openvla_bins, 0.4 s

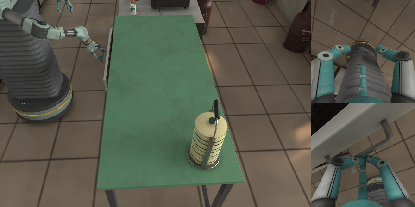R -413 -339 1838, 40 60 69, -77 64 -10, 0, tips 0 -6 138, 7 4 147, -8 4 147. L -697 -734 1934, 6 64 77, 89 32 -33, 70, tips 0 43 147, 37 -22 147, -37 -21 147. Base. Camera 1847, 1 -67 -74

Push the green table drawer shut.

129 128 128 128 128 128 39 128 149 118 105 114 105 151 114 106 128 128 128 128 128 128 125 128 128 128 128 128 128 128 128 128 128 128 128
